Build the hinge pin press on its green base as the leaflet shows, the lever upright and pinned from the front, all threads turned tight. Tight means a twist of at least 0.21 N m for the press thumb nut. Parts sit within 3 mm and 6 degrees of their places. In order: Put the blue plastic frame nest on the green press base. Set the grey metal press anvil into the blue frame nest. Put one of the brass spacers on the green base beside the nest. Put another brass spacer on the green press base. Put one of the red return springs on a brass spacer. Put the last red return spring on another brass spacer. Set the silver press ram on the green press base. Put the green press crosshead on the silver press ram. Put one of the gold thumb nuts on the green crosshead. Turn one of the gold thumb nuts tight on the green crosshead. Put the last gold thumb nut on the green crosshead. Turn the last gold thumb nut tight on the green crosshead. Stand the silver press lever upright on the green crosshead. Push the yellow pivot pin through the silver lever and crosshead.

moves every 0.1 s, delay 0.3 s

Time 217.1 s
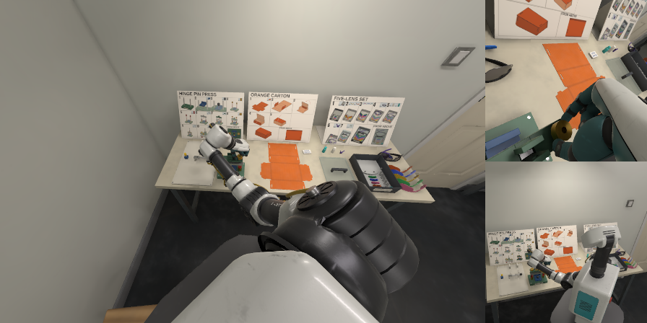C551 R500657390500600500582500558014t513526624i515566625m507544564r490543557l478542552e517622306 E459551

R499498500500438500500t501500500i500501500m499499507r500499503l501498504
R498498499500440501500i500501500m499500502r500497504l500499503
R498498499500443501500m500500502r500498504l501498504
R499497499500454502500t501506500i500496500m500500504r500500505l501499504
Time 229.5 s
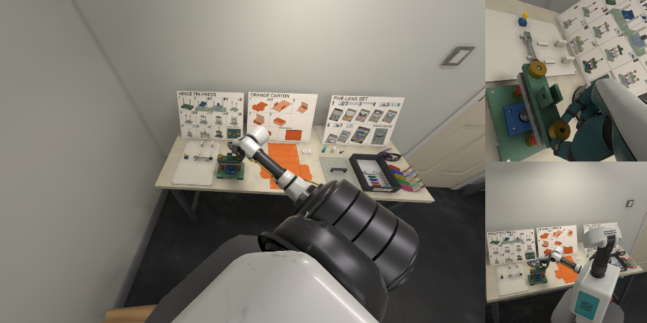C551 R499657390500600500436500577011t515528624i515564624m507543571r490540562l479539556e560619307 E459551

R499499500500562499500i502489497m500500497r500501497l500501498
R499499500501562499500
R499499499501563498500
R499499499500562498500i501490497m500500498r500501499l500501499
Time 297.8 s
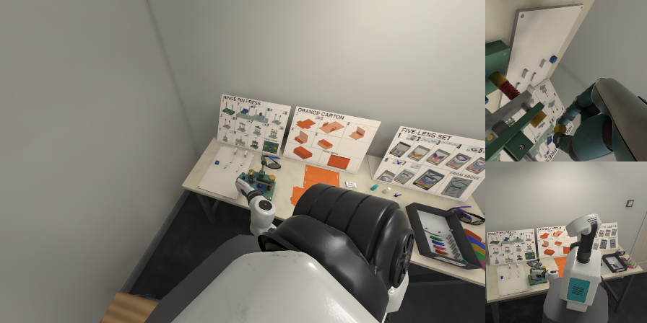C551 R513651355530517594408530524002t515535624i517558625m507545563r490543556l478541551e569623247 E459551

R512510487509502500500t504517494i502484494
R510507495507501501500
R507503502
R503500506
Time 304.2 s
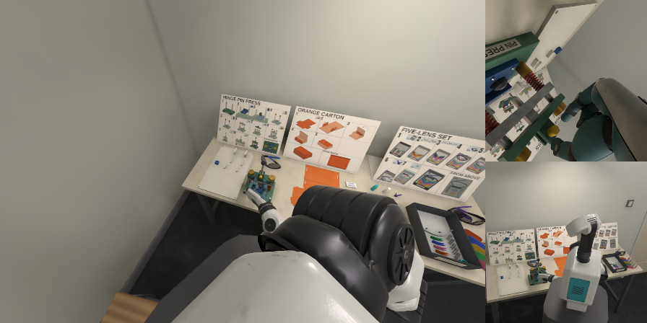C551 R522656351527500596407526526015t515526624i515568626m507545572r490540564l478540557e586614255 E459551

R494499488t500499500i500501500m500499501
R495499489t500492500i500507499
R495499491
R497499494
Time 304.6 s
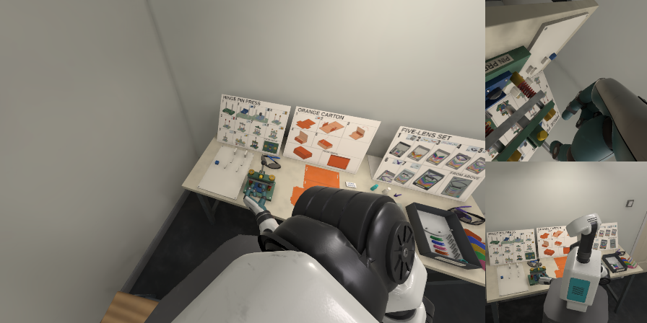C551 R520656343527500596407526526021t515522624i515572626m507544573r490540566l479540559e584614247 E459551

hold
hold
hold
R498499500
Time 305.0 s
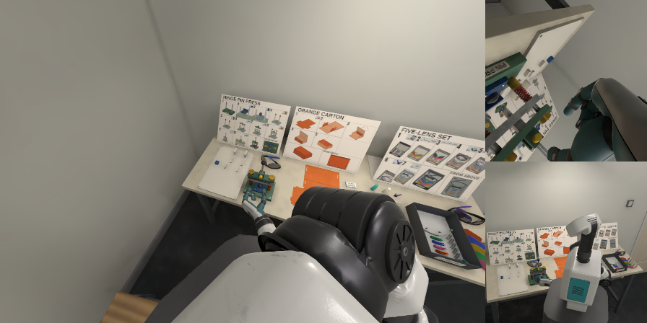C551 R518656339527500596407526526031t515515625i515578625m507543574r490540566l479540559e582613243 E459551

hold
hold
hold
hold
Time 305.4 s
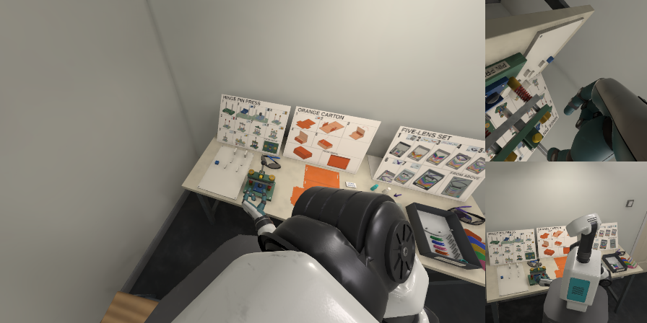C551 R518656339527500596407526526032t515514624i515579625m507543574r490540566l479540559e582613243 E459551

hold
hold
hold
hold
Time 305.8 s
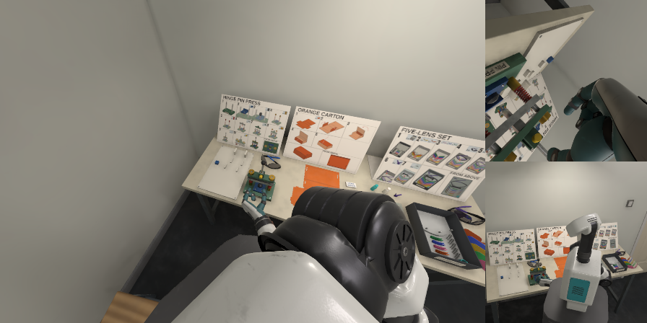C551 R518656339527500596407526526032t515514624i515579625m507543574r490540566l479540559e582613243 E459551

hold
hold
hold
hold
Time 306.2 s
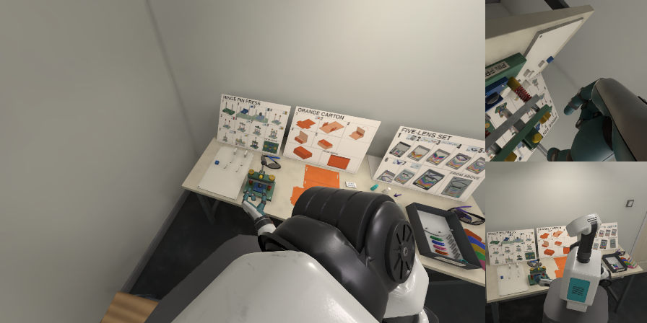C551 R518656339527500596407526526032t515514624i515579625m507543574r490540566l479540559e582613243 E459551

done
